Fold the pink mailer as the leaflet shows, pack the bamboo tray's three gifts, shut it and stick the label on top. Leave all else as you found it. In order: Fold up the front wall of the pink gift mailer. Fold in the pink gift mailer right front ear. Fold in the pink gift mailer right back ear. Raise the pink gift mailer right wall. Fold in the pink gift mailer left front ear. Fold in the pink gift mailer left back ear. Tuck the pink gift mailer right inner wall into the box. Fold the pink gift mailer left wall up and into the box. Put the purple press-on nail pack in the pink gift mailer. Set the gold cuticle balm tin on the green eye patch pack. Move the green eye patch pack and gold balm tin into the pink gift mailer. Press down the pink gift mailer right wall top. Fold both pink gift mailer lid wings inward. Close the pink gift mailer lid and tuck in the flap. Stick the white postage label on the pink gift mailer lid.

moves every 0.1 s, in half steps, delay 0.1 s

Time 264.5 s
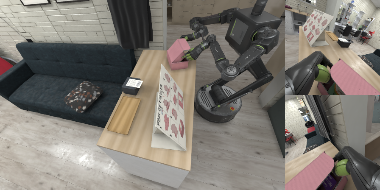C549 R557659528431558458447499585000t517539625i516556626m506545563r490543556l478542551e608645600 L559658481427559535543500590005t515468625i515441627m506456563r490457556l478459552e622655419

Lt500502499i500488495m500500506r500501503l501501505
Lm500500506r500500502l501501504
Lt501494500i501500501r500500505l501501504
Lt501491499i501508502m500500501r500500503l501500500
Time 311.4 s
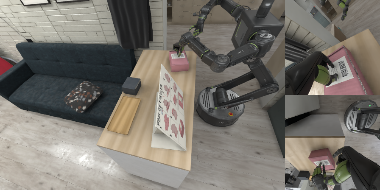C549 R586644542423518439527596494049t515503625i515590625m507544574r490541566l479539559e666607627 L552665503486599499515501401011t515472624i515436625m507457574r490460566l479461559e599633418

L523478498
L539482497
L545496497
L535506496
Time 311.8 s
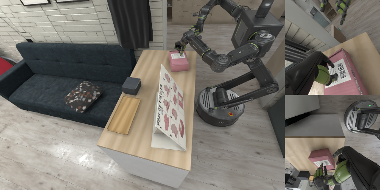C549 R585644542423518439527596494049t515503625i515590625m507544574r490541566l479539559e666607627 L557662503486599499515501401011t515472625i515435626m507457574r490460566l479461559e599632416

L521514497
L511518499
L506514500
L503506500
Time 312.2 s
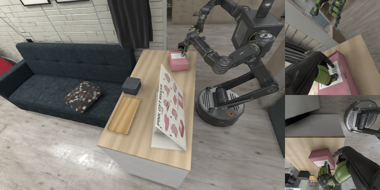C549 R585644542423518439527596494049t515503625i515590625m507544574r490541566l479539559e666607627 L562665503486599499515501401011t515472625i515435626m507457574r490460566l479461559e601633414

hold
Li500499500
L503506497i500499499
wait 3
Lt501499500i500499500
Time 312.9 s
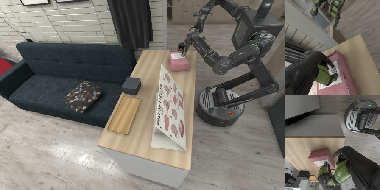C549 R585644542423518439527596494049t515503625i515590625m507544574r490541566l479539559e666607627 L562665503486599499515501401011t515471624i515435625m507457574r490460566l479461559e601633413

R500498497 Lt501495499i501503500m500500499r500500499l500500499
Lt501491498i501508499m500500497r500500497l500500497
Lt501490497i501508498l501500497
Lt500505501i500499501m500500501r500500501l501500501
Li499495502l500500502
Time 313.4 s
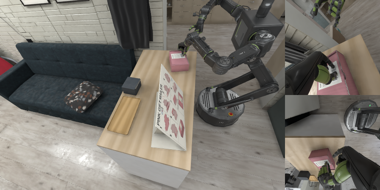C549 R585644542423518439527596494049t515503625i515590625m507544574r490541566l479539559e665607627 L562665503486599499515501401000t516463622i516440624m507457572r490460563l479461557e601634414

L503498497t500514502i499487502
L501474498t500524500i499472500l500500501
L500446497t500525500i500464498e497468500
R503498500 L502432486503496500500t500517500i500481499e501462493
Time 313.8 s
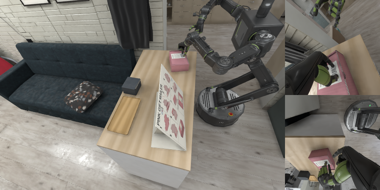C549 R585644542423518439527596494049t515503625i515590625m507544574r490541566l479539559e665607627 L562663503486599499515501401022t515478625i515427626m507457574r490460566l478461559e601633414

L505434467506492500500i500497500e511474475
L508450438508488499500t500501500i500505501
L510464416511484496500i500504501
L509472404512480495500
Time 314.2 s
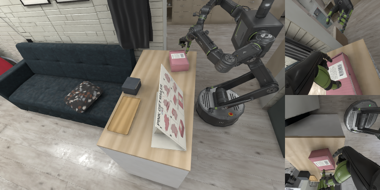C549 R585644542423518439527596494049t515503625i515590625m507544574r490541566l479539559e665607627 L563649494487599503522506403047t515495624i515410625m507457574r490460566l479461559e606627403

L509476404515480495500i500501500
L510476406515480495500
L510476409512480495500
L510476409512480495500
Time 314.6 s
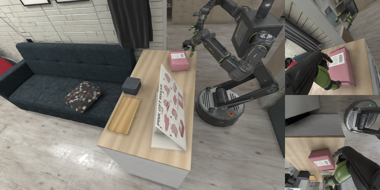C549 R585644542423518439527596494049t515503625i515590625m507544574r490541566l479539559e665607627 L565645475489599511535515408046t515495624i515412625m507457574r490460566l479461559e617628390

L511476414512482495500
L508486448507488498500
L503494484
hold
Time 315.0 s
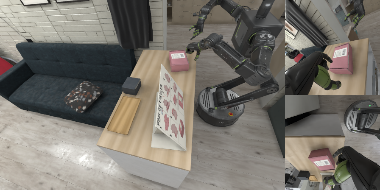C549 R585644542423518439527596494049t515503625i515590625m507544574r490541566l479539559e665607627 L567640458489598518547521414046t515495624i515412625m507457574r490460566l479461559e630628380

hold
hold
hold
hold
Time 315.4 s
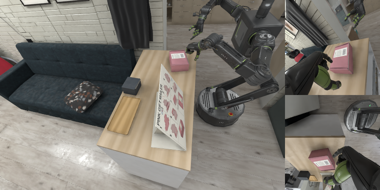C549 R585644542423518439527596494049t515503625i515590625m507544574r490541566l479539559e665607627 L567640458489598518547521414046t515495624i515412625m507457574r490460566l479461559e630628380

hold
hold
hold
hold
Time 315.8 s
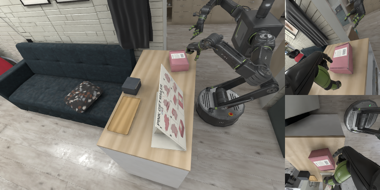C549 R585644542423518439527596494049t515503625i515590625m507544574r490541566l479539559e665607627 L567640458489598518547521414046t515495624i515412625m507457574r490460566l479461559e630628380

hold
hold
hold
hold
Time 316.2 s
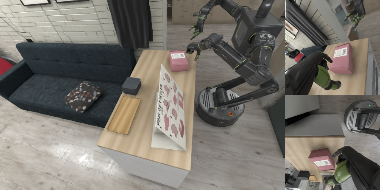C549 R585644542423518439527596494049t515503625i515590625m507544574r490541566l479539559e665607627 L567640458489598518547521414046t515495624i515412625m507457574r490460566l479461559e630628380

done
